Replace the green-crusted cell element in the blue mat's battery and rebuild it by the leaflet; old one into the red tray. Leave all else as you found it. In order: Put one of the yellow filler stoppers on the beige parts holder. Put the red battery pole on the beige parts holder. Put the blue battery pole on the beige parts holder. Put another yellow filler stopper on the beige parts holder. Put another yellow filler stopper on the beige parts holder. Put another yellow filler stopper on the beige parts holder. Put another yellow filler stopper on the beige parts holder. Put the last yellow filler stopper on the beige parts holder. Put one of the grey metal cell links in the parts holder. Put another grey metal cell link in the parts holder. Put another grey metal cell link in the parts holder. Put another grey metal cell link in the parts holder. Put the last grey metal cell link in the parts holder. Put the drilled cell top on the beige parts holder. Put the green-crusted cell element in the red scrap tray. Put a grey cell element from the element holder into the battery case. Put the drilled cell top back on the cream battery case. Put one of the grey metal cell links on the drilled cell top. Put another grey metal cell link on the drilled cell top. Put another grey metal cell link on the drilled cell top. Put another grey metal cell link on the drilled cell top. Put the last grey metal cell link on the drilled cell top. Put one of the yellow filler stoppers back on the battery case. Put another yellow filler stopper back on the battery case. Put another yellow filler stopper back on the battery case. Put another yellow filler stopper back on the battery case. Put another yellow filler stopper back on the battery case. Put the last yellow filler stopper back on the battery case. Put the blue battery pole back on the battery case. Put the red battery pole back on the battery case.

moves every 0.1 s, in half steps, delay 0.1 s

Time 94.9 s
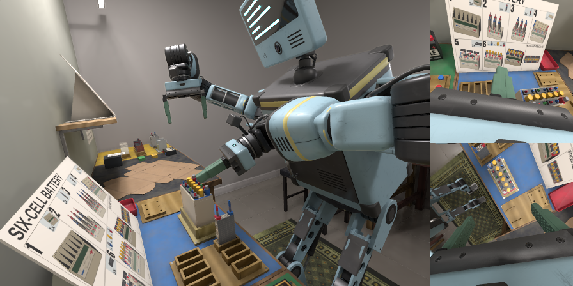C513 R475517424505598483402502480110e482488507 L484546365411542484482500598000e560509303

R490524500511482506500
R492520501511484506500
R492518501509486506500
R494516501510486504500e499496492
R496514501508488503500
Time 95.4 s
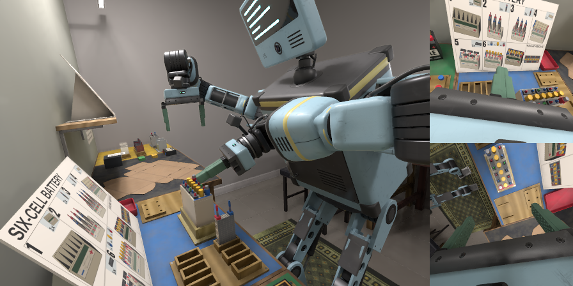C513 R472523424502600494406500465110e480489502 L484546365411542484482500598000e560509303

R496512501506490503500
R496510501506492501500
R498508502506494501500
hold
R500502500
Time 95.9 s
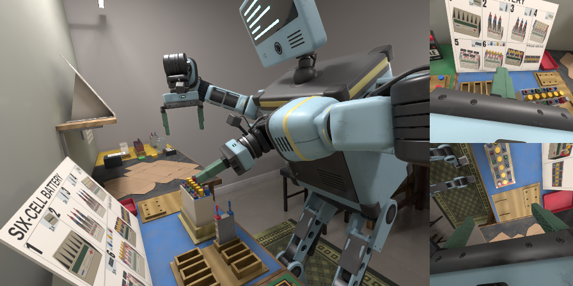C513 R472526424500600500410500457110e480489500 L484546365411542484482500598000e560509303

hold
R498502500500498500500
hold
R500500500
R500500498500500500460
R505508481500502500460
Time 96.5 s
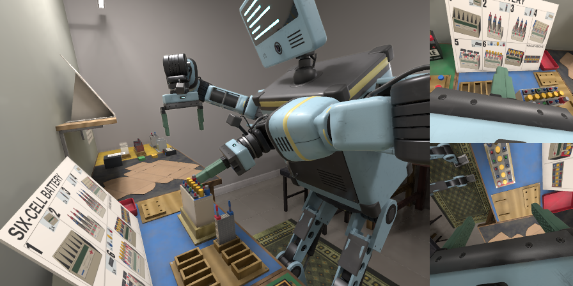C513 R471526424500600500410500457110e479489500 L484546365411542484482500598000e560509303

R509518457500502500460
R513526435500500500460
R515530423500500502460e493496430
R515528434500500502470e496498439
R510520449e498500451
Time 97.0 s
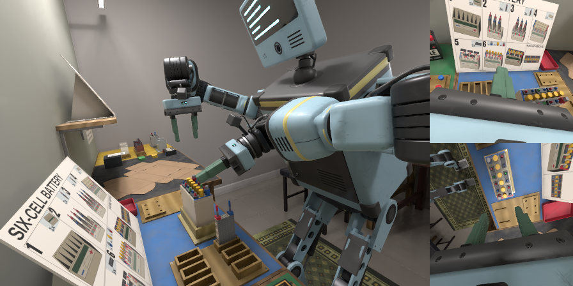C513 R474532412500600500410500457044e478489488 L484546365411542484482500598000e560509303

R506512473500500500500
hold
hold
hold
hold
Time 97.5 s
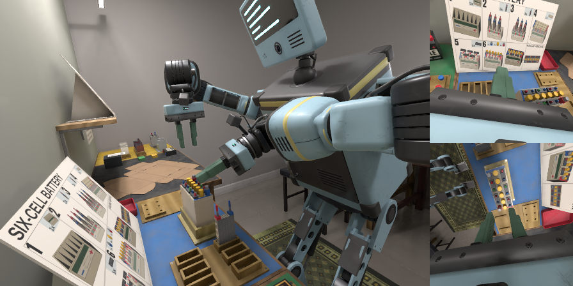C513 R476535405500600500410500457029e478489482 L484546365411542484482500598000e560509303

hold
R498500500
hold
R498500500
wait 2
R500526498 L496508522497500504500
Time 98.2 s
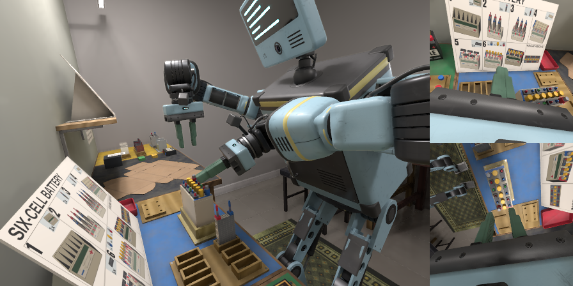C513 R475535405500600500410500457029e477489482 L484546365411542484482500598000e560509303

R501554496500498500500 L495518546496498510500
R501578496 L489526565496498512500
R499584494500498500500 L488526573498498514500e432528568
R501574494500496500500 L489528577498498514500e433528576
R501554494 L490526575498498514500e441530577
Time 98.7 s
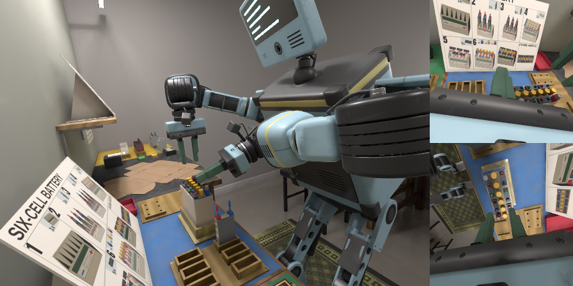C513 R476549404500600501410500456029e475496481 L482550378408535482481500598000e547515314

R501530496 L492522563498498512500
L494516548498500510500
L498510526
hold
L500500500
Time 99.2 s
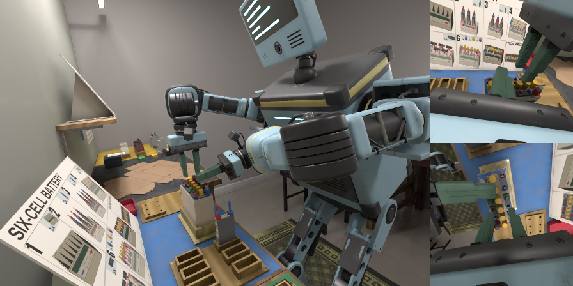C513 R476557403500600500411500455029e474499480 L480555392405525480479500598000e537521329

hold
R500500500 L500502500
R506508491 L500516502
R511516480 L500528502500498500500
R511524480 L498528500e494510509
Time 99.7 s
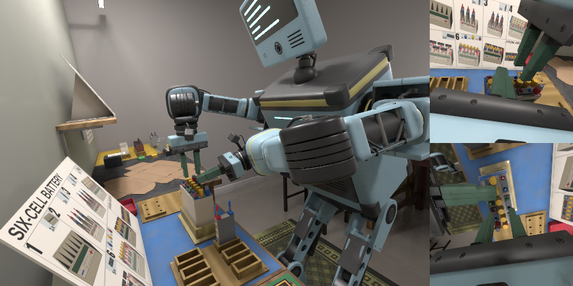C513 R477558401500600500411500455029e474499480 L480558393405526480480500598000e537522329

R508528485 L498522500e497506506
R505526493 L500516500
R501520496 L502516500
R498518500 L500522500
R498514500 L500528500
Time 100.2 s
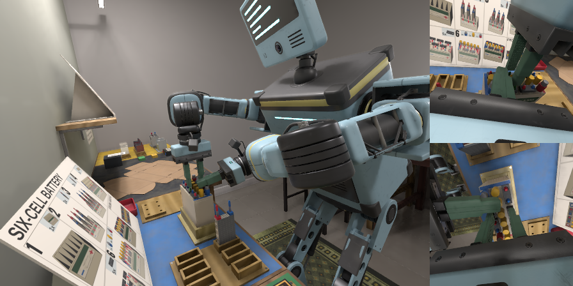C513 R479564398500600500411500455029e474502476 L480561393405524479479500598000e536525331

R498510502 L500530500
hold
hold
R496506499
R496508499 L500530500501500492500
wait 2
R496504501
R497502504
R497500504
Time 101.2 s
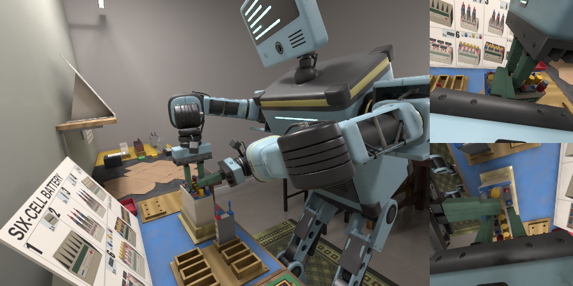C513 R479565399500600500411500454029e473504476 L480561393405522479478500598000e536525331

hold
hold
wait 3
R494502499
hold
hold
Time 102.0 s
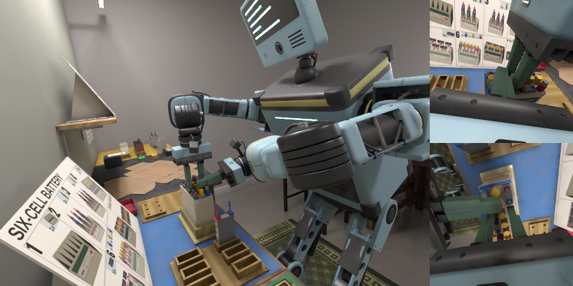C513 R479565399500600500411500455029e473504477 L480561393405522479478500598000e536525331

R496502497
hold
hold
R496502499500500500471
hold
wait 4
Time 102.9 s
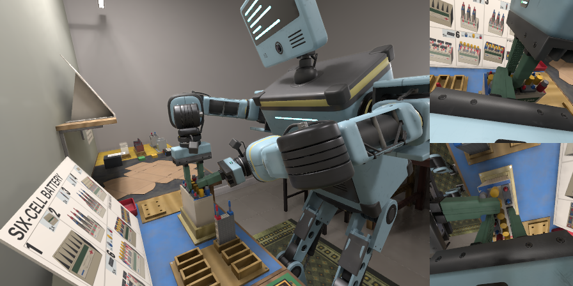C513 R478565399500600500411500454029e473504476 L480561393405522479478500598000e536525331

hold
hold
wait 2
R496492499
R496484499e502486502
R496476499e506478503
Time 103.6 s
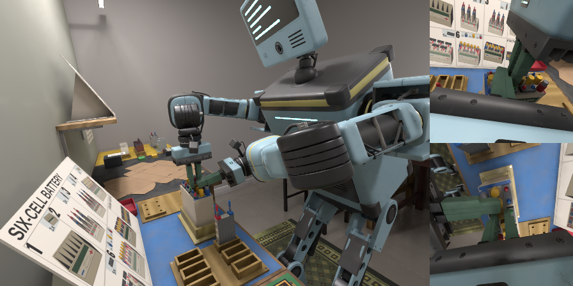C513 R479565399500600500411500454012e473503476 L480561393405523479478500598000e536525331

R496464499e505476505
R489444506
R477436517
R453468539500500498500
R430488559
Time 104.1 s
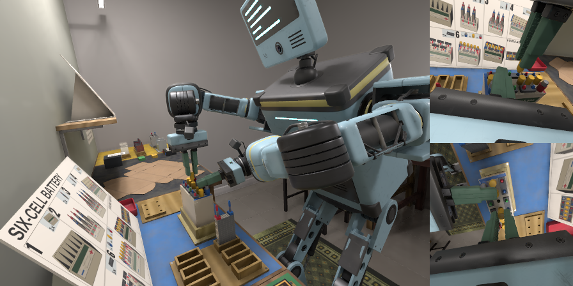C513 R475555402499600500411499454012e474498479 L480561393405522479478500598000e536525331

R418498570
R415500571 L500526500
R417502572e503510553 L500510500
R417504572e506506550 L497492506
R418504570e505510541 L488488522
